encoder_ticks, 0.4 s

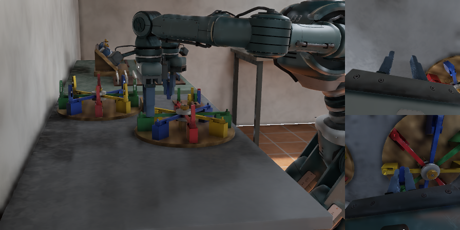R joints 92 35 -94 92 -88 88 -11, 497 -152 127, 0 -1 -100, -92 38 -1, 12. L joints 97 51 -94 85 -86 92 -131, 520 303 170, 0 0 -100, 24 -97 0, 40. Torso joints 363. Base. Camera 406 1376 427, 5 -97 -24, -100 -5 0
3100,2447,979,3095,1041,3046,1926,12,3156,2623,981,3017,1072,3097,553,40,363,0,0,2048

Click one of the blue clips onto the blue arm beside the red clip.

3090,2250,991,2961,1044,3050,2054,0,3156,2623,982,3016,1072,3097,552,40,364,0,0,2048
